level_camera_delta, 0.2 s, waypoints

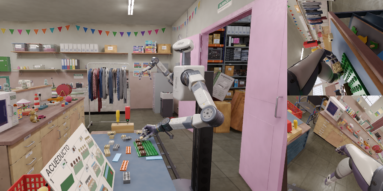R 19 70 1882, 0 100 0, -100 0 -7, 96, tips 15 -12 123, 21 106 124, 4 106 125, -13 107 122, -28 104 102. L -5 476 1214, -80 57 -17, 20 0 -98, 36, tips 15 -21 124, 24 -72 125, 6 -72 125, -10 -40 67, -21 -39 60. Base. Camera 522, 0 13 99, 100 0 0

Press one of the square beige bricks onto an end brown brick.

L500500500500500500492t500496500i500503500m500505500r500500500l500500500 B500500500
